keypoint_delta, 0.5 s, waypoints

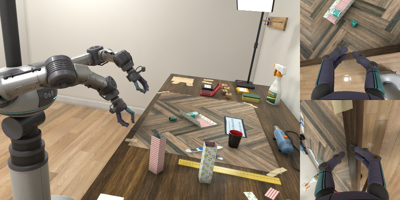R -50 433 917, 57 81 -14, -79 59 18, 18, tips 0 -15 96, 8 14 97, -8 14 96. L 2 346 1079, 64 76 -10, -43 24 -87, 8, tips 0 10 96, 8 -9 97, -8 -9 97. Camera 1226, 3 34 94, 100 -7 0

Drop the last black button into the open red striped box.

R502520502504497499497503501t500500500i500501500m500500500 L500500502498501496502499504t500500500i500500500
